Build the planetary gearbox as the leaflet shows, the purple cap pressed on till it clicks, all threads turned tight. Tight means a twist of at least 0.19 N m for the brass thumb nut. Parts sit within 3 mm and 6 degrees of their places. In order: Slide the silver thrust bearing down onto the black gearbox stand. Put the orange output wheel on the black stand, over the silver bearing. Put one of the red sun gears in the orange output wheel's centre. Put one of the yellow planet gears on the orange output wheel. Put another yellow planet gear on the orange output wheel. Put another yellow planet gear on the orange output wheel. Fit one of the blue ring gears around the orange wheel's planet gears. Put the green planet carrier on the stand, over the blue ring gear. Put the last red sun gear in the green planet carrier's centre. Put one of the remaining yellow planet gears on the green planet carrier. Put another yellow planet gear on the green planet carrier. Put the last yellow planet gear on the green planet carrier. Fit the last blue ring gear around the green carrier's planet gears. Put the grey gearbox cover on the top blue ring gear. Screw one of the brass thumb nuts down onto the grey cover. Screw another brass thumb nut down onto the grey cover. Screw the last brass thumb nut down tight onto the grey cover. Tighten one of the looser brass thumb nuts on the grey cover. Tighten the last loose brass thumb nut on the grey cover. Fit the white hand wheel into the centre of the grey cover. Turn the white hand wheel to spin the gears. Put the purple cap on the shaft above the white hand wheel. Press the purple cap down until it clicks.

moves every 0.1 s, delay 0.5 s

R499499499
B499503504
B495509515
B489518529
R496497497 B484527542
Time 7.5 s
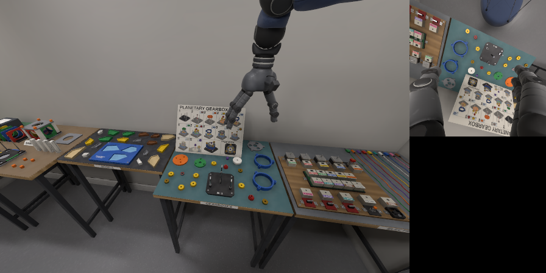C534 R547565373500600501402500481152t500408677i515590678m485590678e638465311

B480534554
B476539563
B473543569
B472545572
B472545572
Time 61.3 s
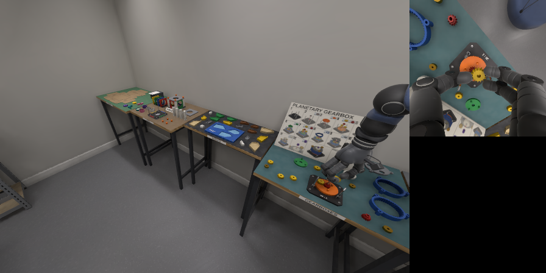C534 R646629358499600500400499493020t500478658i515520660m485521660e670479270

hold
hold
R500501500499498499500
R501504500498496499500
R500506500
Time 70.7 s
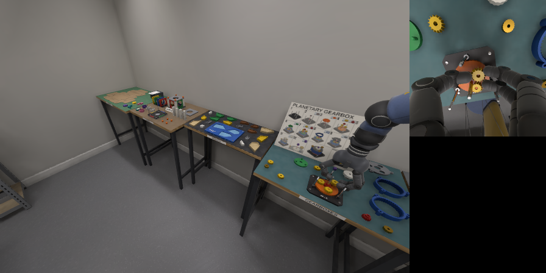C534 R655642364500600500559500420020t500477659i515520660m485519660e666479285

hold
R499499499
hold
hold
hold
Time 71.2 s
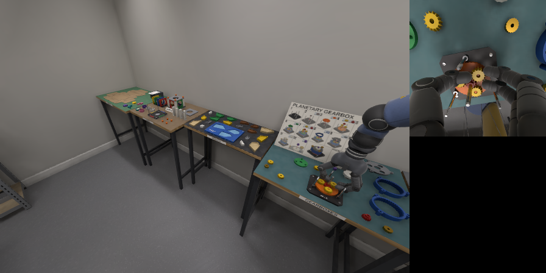C534 R655646364500600500560499420020t500477659i515520660m485519660e667481287

Rt500502499i500499499m500499499
Rt500499500i500499500m500499500
Rt500498500i500502500m500502500
Rt500497500i500503500m500503500
Rt500497500i500505500m500505500
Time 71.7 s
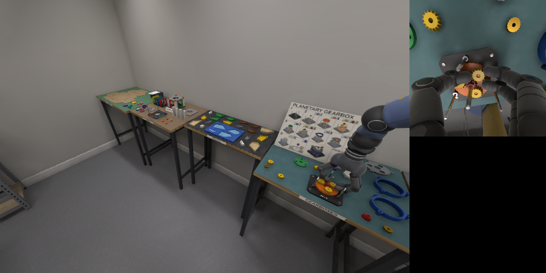C534 R655647364500600500560499420020t500477659i515520660m485519660e667482287

hold
hold
hold
R499492499t500501500
R499482499
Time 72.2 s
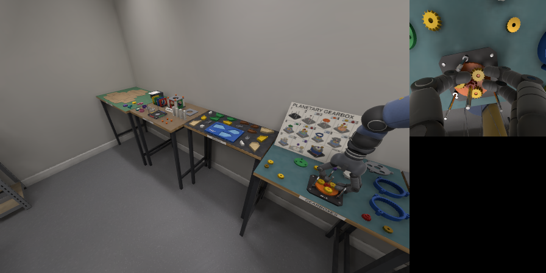C534 R655647364500600500560499420023t500475659i515521660m485521660e667482287

R499471499
R499464499
R499464499
R499469500e490484492
R500478500
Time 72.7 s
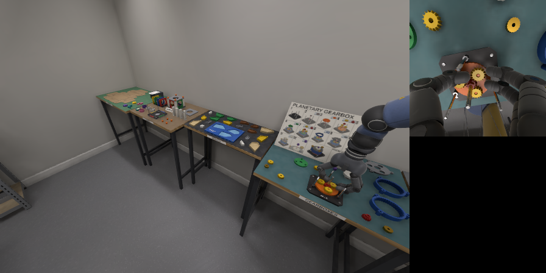C534 R655646364500600500560499420028t500474659i515525661m485524660e667481286

R500489499
hold
hold
hold
Rt500497502i500502502m500503502
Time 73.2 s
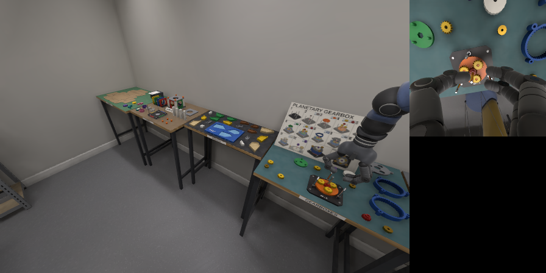C534 R655629364501600500560500420027t500474659i515525661m485524660e661471279

Rt500484513i500516513m500516513
Rt500463520i500540520m500540520
Rt500447516i500551516m500551516
Rt500450505i500544505m500544506
Rt500469498i500525499m500525499
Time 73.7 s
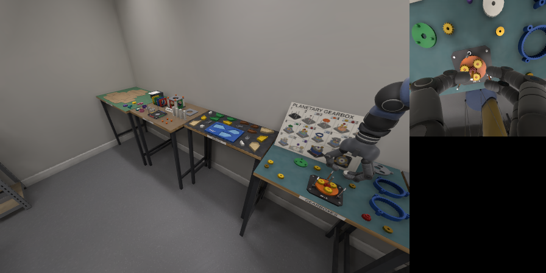C534 R655627364500600500560499420027t500474659i515525661m485524660e660469278

Rt500486497i500516497m500515497
hold
Ri500505499
R503497497500501500500t500508500i500491500m500491500
R511494492500503500500t500512500i500488500m500488500
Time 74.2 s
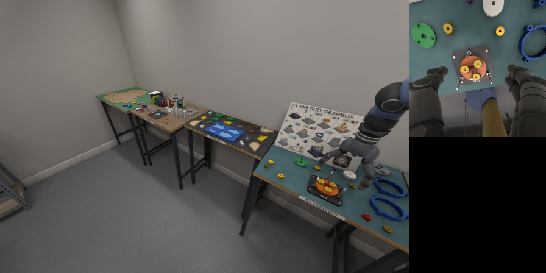C534 R655627364500600500560499420141t500416679i515579680m485579680e660469278

R520492486501506500500t500511500i500489500m500489500
R526494481501508500500t500509499i500490499m500490499
R532498478500509500500t500507500i500490500m500489500
R536503477499509500500t500506500i500489500m500489500
R537510476500510499500t500506500i500496500m500495500
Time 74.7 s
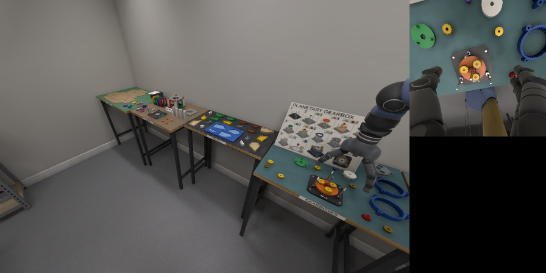C534 R656626363500600500559499419148t500413677i515585679m485584679e660469278

R536516476500510499500t500507500i500496500m500496500
R534519477500509500500t500507500i500496500m500497500
R532519479500509500500t500500501m500495500
R528517481500508499500t500499500i500498500m500499500
R523514483500507499500t500499500m500499500
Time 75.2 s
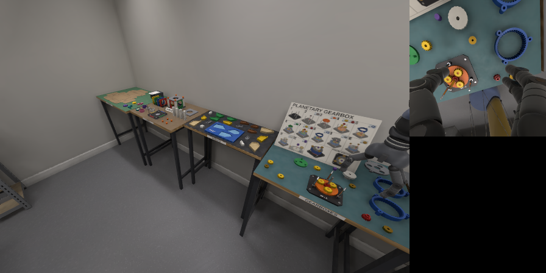C534 R674626353500600500545500411118t500427677i515568678m485567678e664469267

R518512487500505499500t500509500i500493500m500494500
R512511490500503499500t500503499i500499500m500501500
R507507494500502499500t500507500i500496500m500497500
R502502498t500499500i500503500m500504500
Rt500499500
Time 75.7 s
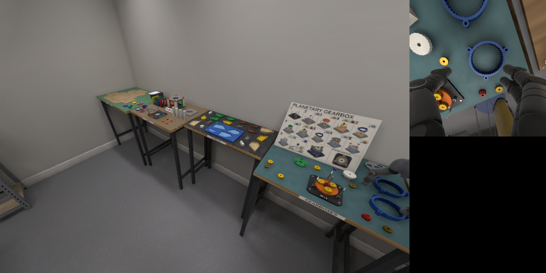C534 R691637342499600500530501405110t500431677i515564678m485563678e670476260

R499498499m500503500
hold
R500502499
R500508498
R499513497
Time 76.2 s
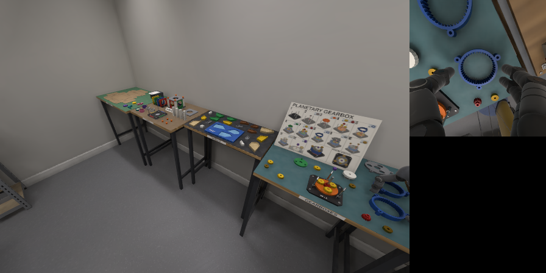C534 R696642339500600500525500403102t500437677i515561678m485562678e672479259

R499516498
R500512499
R499505499
hold
hold
hold
